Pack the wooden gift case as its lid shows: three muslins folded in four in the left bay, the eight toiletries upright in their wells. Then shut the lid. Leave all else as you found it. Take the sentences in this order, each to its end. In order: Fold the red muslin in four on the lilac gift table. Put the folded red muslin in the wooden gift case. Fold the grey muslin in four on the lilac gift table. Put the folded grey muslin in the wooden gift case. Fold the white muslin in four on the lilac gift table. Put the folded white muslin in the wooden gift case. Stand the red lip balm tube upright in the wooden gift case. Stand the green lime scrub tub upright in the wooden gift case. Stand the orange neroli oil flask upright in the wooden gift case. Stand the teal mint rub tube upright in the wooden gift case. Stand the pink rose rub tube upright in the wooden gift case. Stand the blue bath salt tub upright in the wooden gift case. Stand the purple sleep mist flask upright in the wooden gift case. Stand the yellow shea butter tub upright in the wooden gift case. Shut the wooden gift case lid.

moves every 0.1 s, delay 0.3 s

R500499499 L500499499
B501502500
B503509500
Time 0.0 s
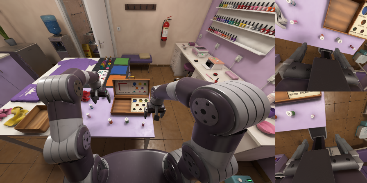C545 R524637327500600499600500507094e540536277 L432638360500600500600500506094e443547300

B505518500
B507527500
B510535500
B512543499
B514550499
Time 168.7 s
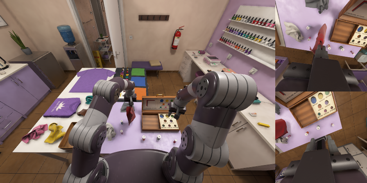C545 R562650337501600505597500476042e551539290 L484663370500600499600500500003e468566315

hold
hold
hold
hold
hold
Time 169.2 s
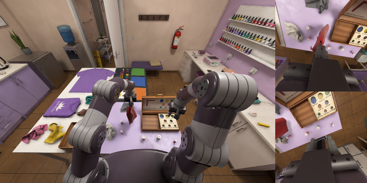C545 R562650337502600505597500476042e551539291 L484662370500600499600500500003e468565315

hold
hold
hold
hold
hold
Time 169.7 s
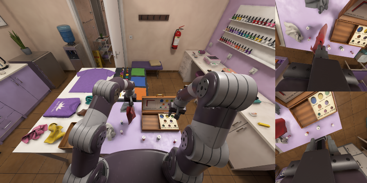C545 R562650337502600505597500476042e551539291 L484662370500600499600500500003e468565315

hold
hold
hold
hold
hold
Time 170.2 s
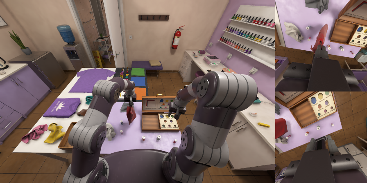C545 R562650337501600505597500476042e551539291 L484662370500600499600500500003e468565315

hold
hold
hold
R499501499 L499501499
R499506499e500507501 L499506499e500508501
R499514499e500516500 L499514499e500516500
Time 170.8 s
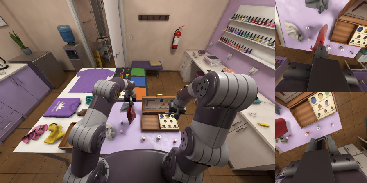C545 R562650337501600505597500476042e551539291 L484662370500600499600500500003e468565315

R499521499e500521501 L499521499e500522500
R500525499e501523504 L500525499e501524502
R500523499e501522503 L500524499e501523502
R499520499e500521501 L499521499e500521501
R499519498e500520500 L499519498e500520500
